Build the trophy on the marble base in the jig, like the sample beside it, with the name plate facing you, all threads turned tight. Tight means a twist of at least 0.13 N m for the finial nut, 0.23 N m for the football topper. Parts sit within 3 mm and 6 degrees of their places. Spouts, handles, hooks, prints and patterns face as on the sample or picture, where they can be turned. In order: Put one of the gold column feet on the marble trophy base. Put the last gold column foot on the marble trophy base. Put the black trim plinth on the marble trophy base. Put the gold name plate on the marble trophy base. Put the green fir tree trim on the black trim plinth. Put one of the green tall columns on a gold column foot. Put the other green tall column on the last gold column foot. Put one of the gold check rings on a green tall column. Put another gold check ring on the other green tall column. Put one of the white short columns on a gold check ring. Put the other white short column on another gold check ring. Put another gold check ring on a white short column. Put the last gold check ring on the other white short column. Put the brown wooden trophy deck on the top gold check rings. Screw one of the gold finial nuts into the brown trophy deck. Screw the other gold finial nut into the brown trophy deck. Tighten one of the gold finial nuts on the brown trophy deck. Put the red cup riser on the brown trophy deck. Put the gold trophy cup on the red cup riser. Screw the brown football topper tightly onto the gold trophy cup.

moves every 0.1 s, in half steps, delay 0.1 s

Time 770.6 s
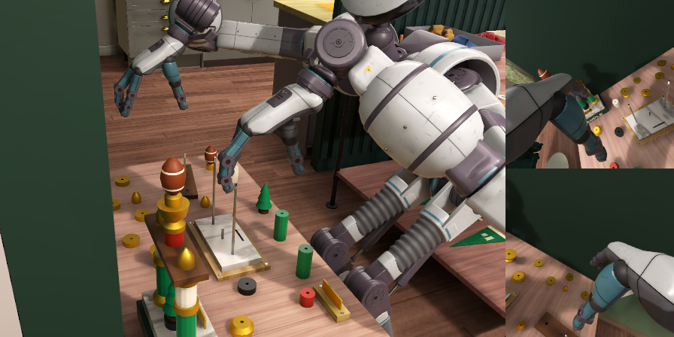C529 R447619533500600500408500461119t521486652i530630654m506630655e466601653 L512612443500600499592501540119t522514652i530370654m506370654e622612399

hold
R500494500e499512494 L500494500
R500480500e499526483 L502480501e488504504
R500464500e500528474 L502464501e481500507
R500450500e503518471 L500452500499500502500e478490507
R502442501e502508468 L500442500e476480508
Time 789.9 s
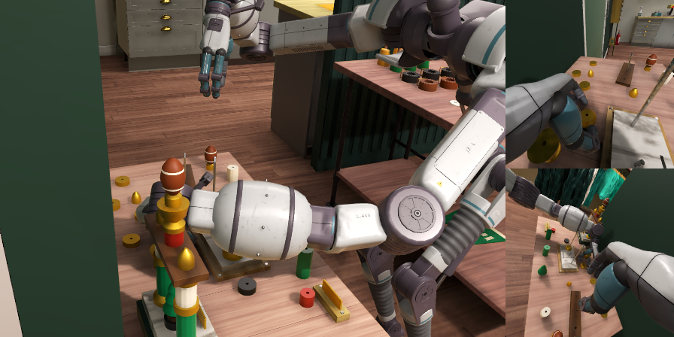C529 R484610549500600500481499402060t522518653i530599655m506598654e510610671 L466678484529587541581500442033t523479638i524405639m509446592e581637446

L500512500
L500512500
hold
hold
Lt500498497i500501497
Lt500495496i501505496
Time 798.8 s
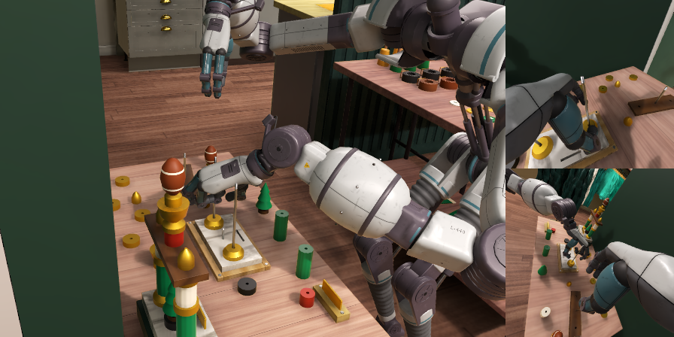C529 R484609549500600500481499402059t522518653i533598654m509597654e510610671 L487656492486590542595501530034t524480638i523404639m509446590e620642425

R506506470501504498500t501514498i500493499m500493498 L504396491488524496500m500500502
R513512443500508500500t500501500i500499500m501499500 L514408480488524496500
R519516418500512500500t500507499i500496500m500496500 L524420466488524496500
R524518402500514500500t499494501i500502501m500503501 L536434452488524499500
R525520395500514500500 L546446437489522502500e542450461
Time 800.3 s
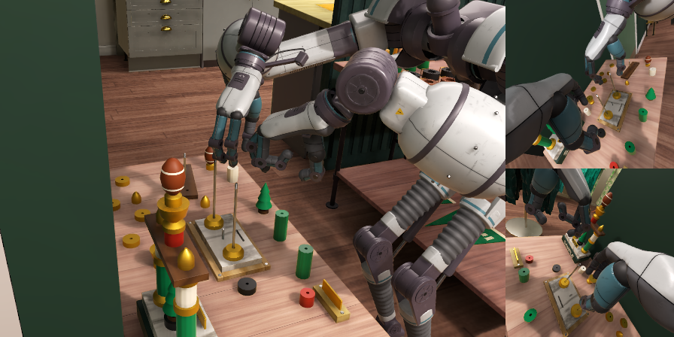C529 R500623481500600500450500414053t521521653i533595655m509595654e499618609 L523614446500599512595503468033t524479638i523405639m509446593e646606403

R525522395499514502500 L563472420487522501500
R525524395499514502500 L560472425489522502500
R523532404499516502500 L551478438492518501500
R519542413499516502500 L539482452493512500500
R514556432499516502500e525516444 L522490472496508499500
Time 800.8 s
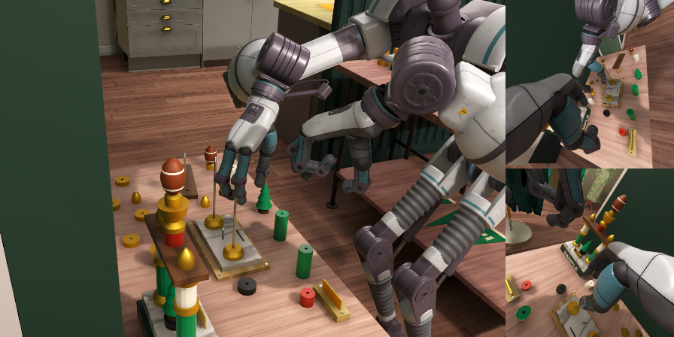C529 R506630455500600500438500421053t521521653i533595655m509595654e504618583 L539608427500600502587501451033t524479638i523405639m509446593e662598401

R510570451499514502500e524524463 L509496487
R505586469497514500500e523538482
R501600484498516499500e525550496
R501606496500516500500e524554504
R501600498499514502500e523550509 L499498502
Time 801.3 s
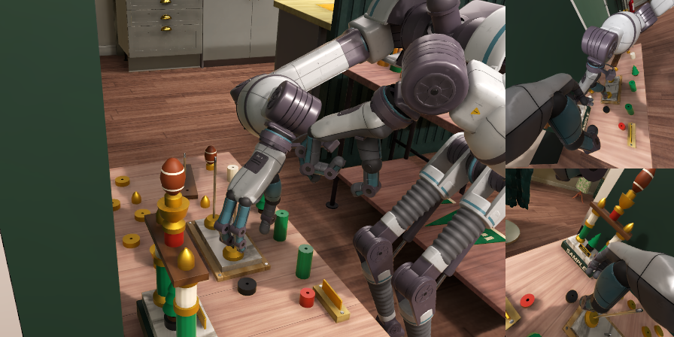C529 R508650445501600500428501431053t521521653i533595655m509595654e510626574 L541607425500600500586500449033t524479638i523405639m509446593e664596401

R500588500499512502500e520542509
R499566502500510500500
R500540500
R500516500
R500504500
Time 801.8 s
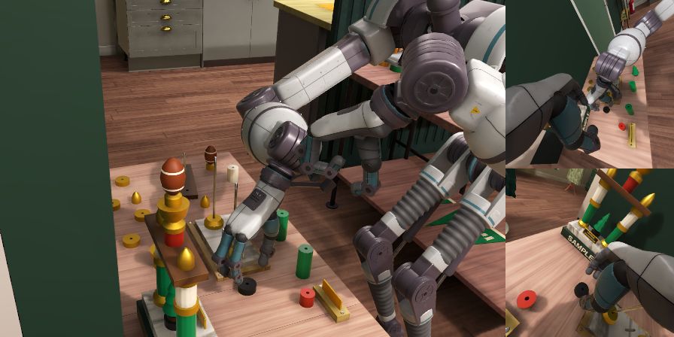C529 R508668445500600500423500437053t521521653i533595655m509595654e515635575 L541607425500600500586500449033t524479638i523405639m509446593e664596401

hold
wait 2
R502514501
R503530502
R502540501
R500538500
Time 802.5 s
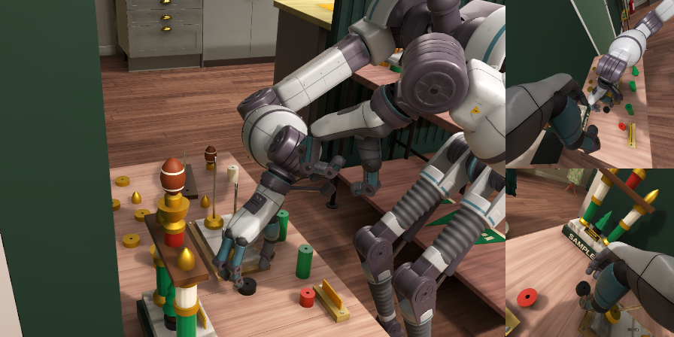C529 R509671445500600500423500437053t521521653i533595655m509595654e516637575 L541607425500600500586500449033t524479638i523405639m509446593e664596401

R500532500
R502526501e501508506
R500512500e498500503
hold
hold
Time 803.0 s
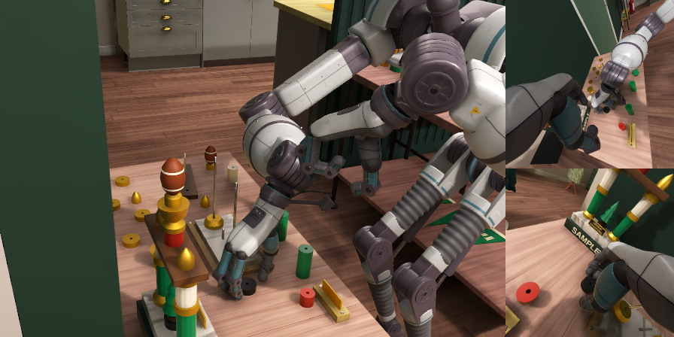C529 R509677445500600500423500436054t521521653i533595655m509595654e517640576 L541607425500600500586500449033t524479638i523405639m509446593e664597401

hold
Rt500503500i500498500m500499500
Rt500506500i500495500m500496500
hold
Rt500506500i500495500m500496500
Rt500505500i500495500m500496500
Rt500505500i500495500m500496500
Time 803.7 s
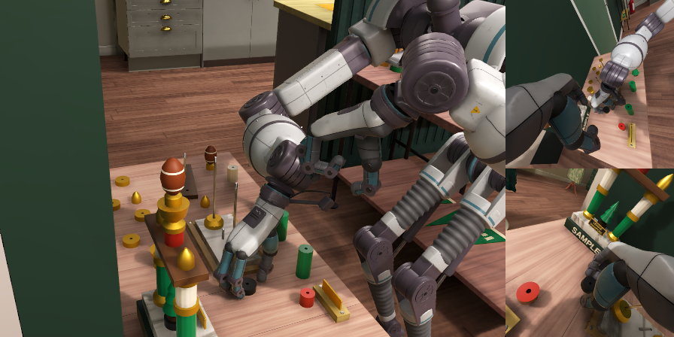C529 R509677445500600500423500436045t521525653i533590655m509591654e517640576 L541607425500600500586500449033t524479638i523405639m509446593e664596401

Rt500505500i500495500m500496501
Rt500506500i500495500m500496501
Rt500506500i500495500m500495500
Rt500507500i500495500m500494500
Rt500502500i500499500m500494500
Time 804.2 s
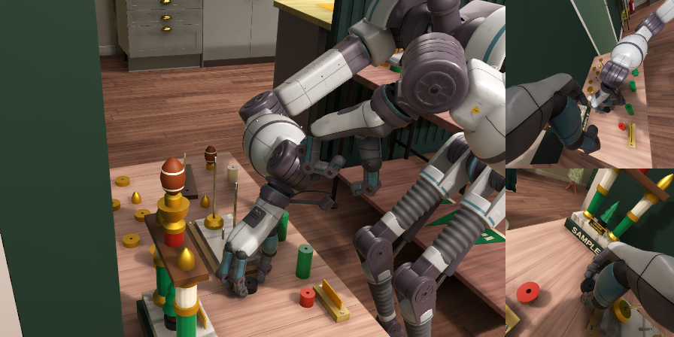C529 R509677445500600500423501436035t521529654i533582655m509585655e517639576 L541607425500600500586500449033t524479638i523405639m509446593e664596401

Rt500504499i500499500m500499500
Rt501510498i500496499m500498499
Rt501516496i499494498m500496497
R500500500t502518496i499492498m500494497
R500480500
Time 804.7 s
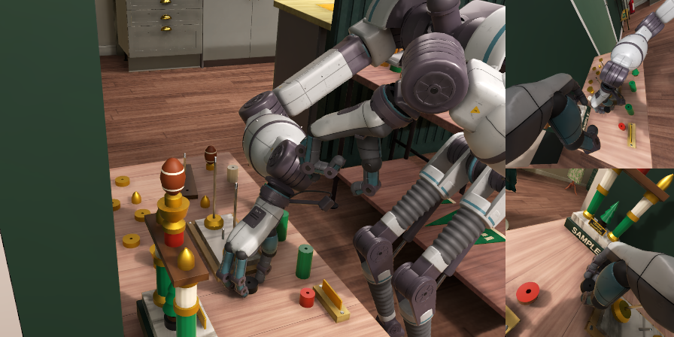C529 R509677445500600500423501436031t521530654i534581655m509582655e517639576 L541607425500600500586500449033t524479638i523405639m509446593e664596401

R498454499m500493498
R500422500
R502406501e480458486
R500392500e477448484
R500388500500500500500e479446481
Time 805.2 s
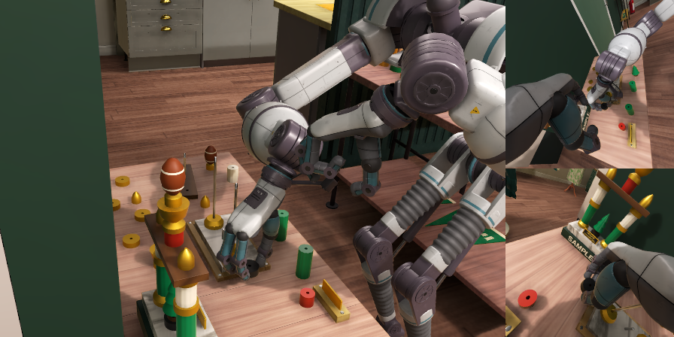C529 R509664445500600500423500437030t521531653i534581655m509583655e515634575 L541607425500600500586500449033t524479638i523405639m509446593e664596401

R500388500e482446477
R500388500e483446476
R497396508e483448483
R493404517e479446495
R484420533e466434520
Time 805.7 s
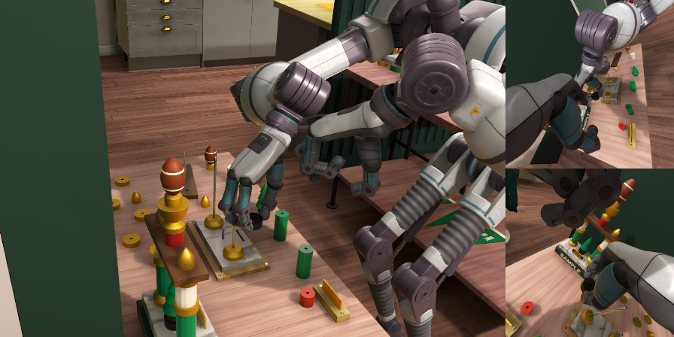C529 R509636446500600500423500437030t521531653i534581655m509583655e510621570 L541607425500600500586500449033t524479638i523405639m509446593e664596401

R478434546e459432542
R469452566e455432568
R464466580e459452583
R457480592e469478590
R456494594e479504593
